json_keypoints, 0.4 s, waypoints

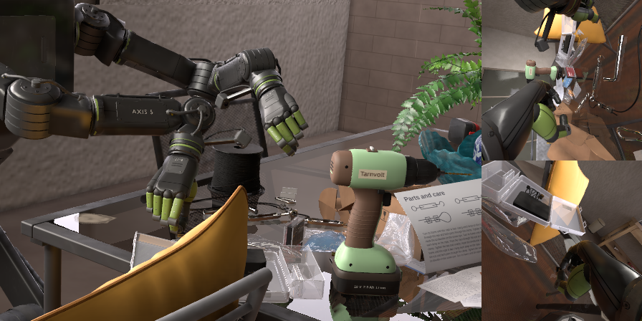R 548 -24 3, 3 -4 -100, 37 -93 5, 0, tips 18 37 107, 19 56 108, 6 44 74, -10 41 66, -22 39 60. L 610 250 119, 56 24 -80, -47 88 -6, 13, tips 17 -27 106, 17 -67 107, 7 -43 74, -10 -40 66, -21 -40 59. Camera 1435 -1062 481, -57 78 -24, 80 60 7
{"right": {"points": [544.4, -19.2, 123.3, 543.9, -15.2, 3.0, 551.4, -33.7, 4.0], "thumb": [17.7, 36.7, 106.5], "index": [19.2, 55.9, 108.1], "middle": [6.4, 43.7, 74.4], "ring": [-10.0, 40.6, 65.7], "little": [-21.6, 39.3, 59.8]}, "left": {"points": [543.3, 220.8, 214.2, 602.2, 264.2, 117.7, 617.6, 234.9, 119.7], "thumb": [17.1, -27.2, 106.2], "index": [17.2, -67.3, 107.4], "middle": [6.5, -43.3, 73.9], "ring": [-10.1, -40.0, 66.0], "little": [-21.3, -39.6, 59.0]}}

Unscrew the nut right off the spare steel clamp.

{"right": {"thumb": [17.6, 37.8, 104.9], "index": [18.8, 52.3, 106.6], "middle": [6.5, 43.7, 72.4], "ring": [-10.0, 40.6, 63.6], "little": [-20.6, 39.3, 57.8]}, "left": {"points": [543.3, 220.9, 214.2, 602.2, 264.5, 117.7, 617.8, 234.9, 119.7], "thumb": [17.1, -26.6, 106.1], "index": [17.3, -67.9, 107.6], "middle": [6.6, -43.6, 73.3], "ring": [-10.2, -40.6, 65.4], "little": [-21.7, -39.6, 58.3]}}
